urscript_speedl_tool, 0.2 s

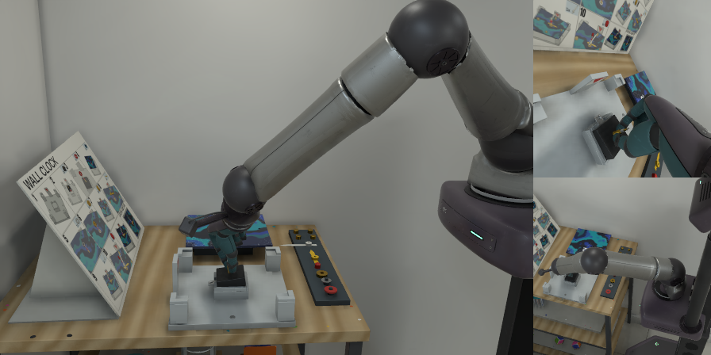R -56 442 874, 19 97 17, -52 -4 85, 0, tips 15 38 124, 16 55 126, 7 45 64, -10 43 56, -22 41 51. Base. Camera 1352, 1 28 96, 100 -4 0

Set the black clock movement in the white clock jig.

speedl(in_tool([0.005, 0.004, 0.005, -0.03, 0.08, 0.01]), a=5)
rq_move(255)
set_thumb([-0.005, -0.023, 0.007])
set_index([-0.004, 0.024, 0.009])
set_middle([-0.002, -0.002, 0.007])
set_ring([0.000, 0.000, 0.000])
set_little([0.000, 0.000, 0.000])
set_base([0.000, 0.000, 0.00])
